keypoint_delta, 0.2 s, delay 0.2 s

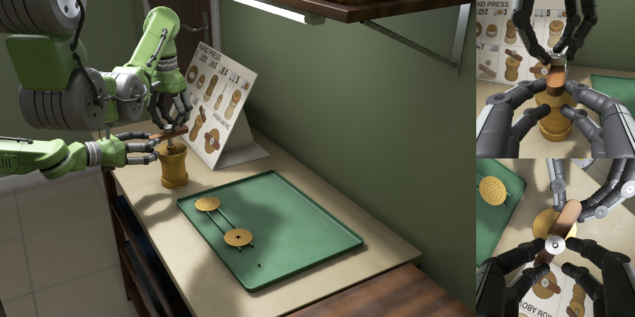R -192 509 1161, 0 100 0, -90 0 44, 23, tips 18 -19 147, 18 20 146, -18 15 146, -18 -16 146. L -243 552 1114, 77 20 61, 62 0 -78, 15, tips 18 15 147, 18 -16 147, -18 -14 147, -18 14 147. Base. Camera 683, -2 47 88, 100 3 0

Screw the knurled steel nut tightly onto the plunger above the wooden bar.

R507502493473500500527500501t500532484i500456474m500462476r500538477 L499500500491500512510500488t500474487i500537478m500500500r500500500 B500500500
